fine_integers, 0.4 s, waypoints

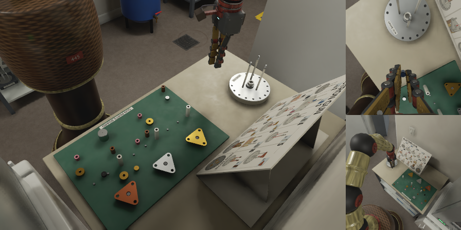R 573 311 154, -1 -1 -100, 89 -46 -1, 9. Base. Camera 935 -236 666, -45 44 -78, 68 73 2
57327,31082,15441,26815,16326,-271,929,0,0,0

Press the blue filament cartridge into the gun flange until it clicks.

65544,42057,18189,29901,9574,-220,0,21,1,0
